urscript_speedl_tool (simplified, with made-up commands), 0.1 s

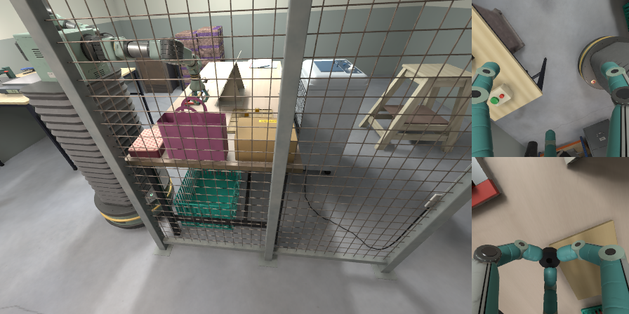R -253 513 1198, 0 100 0, 49 0 -87, 22, tips 0 -20 131, 16 9 131, -16 9 132. L -1179 310 1585, 0 100 0, 99 0 -17, 142, tips 0 82 147, 71 -41 147, -71 -41 147. Base. Camera 579, -3 63 78, 100 5 0

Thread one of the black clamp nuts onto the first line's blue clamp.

right: speedl(in_tool([0.140, -0.238, -0.007, 0.00, 0.05, -1.35]), a=5)
right: rq_move(242)
right: set_thumb([0.000, 0.000, 0.000])
right: set_index([0.000, 0.000, 0.000])
right: set_middle([0.000, 0.000, 0.000])
left: speedl(in_tool([0.003, 0.001, 0.001, 0.00, 0.00, 0.00]), a=5)
left: rq_move(0)
left: set_thumb([0.000, 0.000, 0.000])
left: set_index([0.000, 0.000, 0.000])
left: set_middle([0.000, 0.000, 0.000])
set_base([0.000, 0.000, 0.00])
